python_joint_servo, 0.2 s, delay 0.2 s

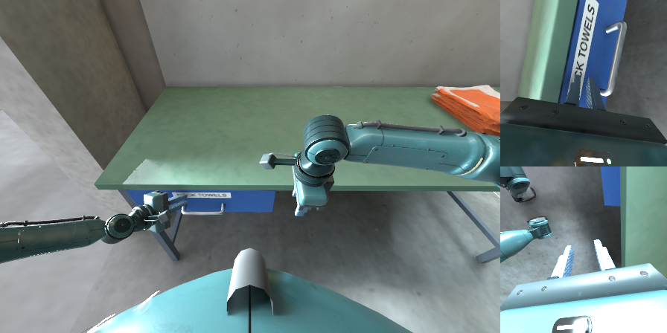R joints 81 40 -86 123 75 -91 -6, 380 -117 893, 13 0 -99, 99 -2 13, 40. L joints 55 61 -104 99 119 18 -122, 494 226 740, 74 -48 -47, -53 1 -85, 13. Torso joints 355. Base. Head 0 45. Camera 110 0 1286, 71 0 -71, 0 -100 0
right.servo_j([1.408, 0.693, -1.507, 2.151, 1.314, -1.595, -0.104])
right.gripper.move(0.040)
left.servo_j([0.966, 1.072, -1.811, 1.735, 2.077, 0.315, -2.126])
left.gripper.move(0.013)
torso.move(0.355)
base.move(0.000, 0.000, 0.000)
head.move(-0.001, 0.787)

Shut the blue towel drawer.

right.servo_j([1.411, 0.706, -1.503, 2.168, 1.320, -1.599, -0.102])
right.gripper.move(0.056)
left.servo_j([0.968, 1.119, -1.837, 1.807, 2.113, 0.354, -2.173])
left.gripper.move(0.038)
head.move(-0.001, 0.786)
